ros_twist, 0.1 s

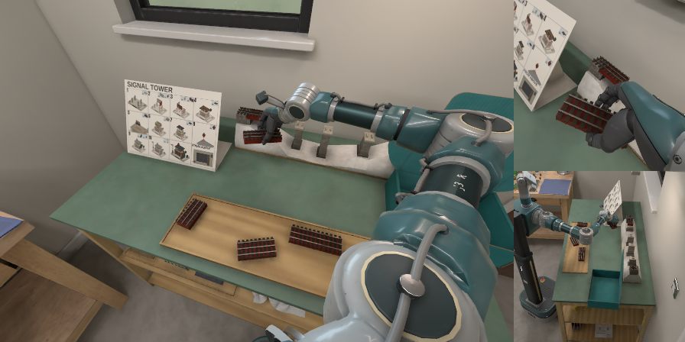R 531 -465 178, 22 26 -94, 83 -56 4, 44, tips 15 16 124, 23 77 125, 6 74 125, -10 42 56, -22 42 51. Base. Head -42 46. Camera 112 -60 605, 52 -46 -72, -67 -74 0

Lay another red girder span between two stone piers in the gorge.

twist: {linear: {x: 0.062, y: -0.218, z: 0.052}, angular: {x: -0.03, y: -0.04, z: -0.65}}
gripper: {position: 0.030}
thumb: {thumb_x: 0.000, thumb_y: 0.000, thumb_z: 0.000}
index: {index_x: 0.000, index_y: 0.000, index_z: 0.000}
middle: {middle_x: 0.000, middle_y: 0.000, middle_z: 0.000}
ring: {ring_x: 0.000, ring_y: 0.000, ring_z: 0.000}
little: {little_x: 0.000, little_y: 0.000, little_z: 0.000}
cmd_vel: {linear: {x: 0.000, y: 0.000}, angular: {z: 0.00}}
head: {pan: 0.00, tilt: 0.00}
